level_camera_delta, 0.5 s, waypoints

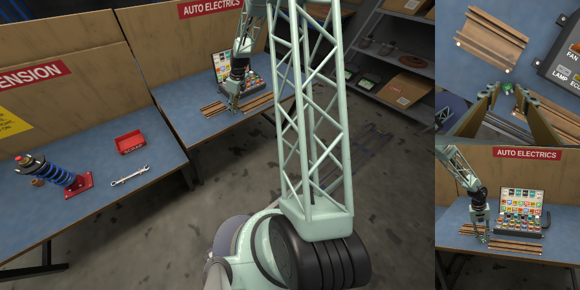R 113 701 804, 0 100 2, 58 -1 81, 44. Base. Camera 1584, 0 82 57, 100 0 0

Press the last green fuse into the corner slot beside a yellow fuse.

R489490502492441484494
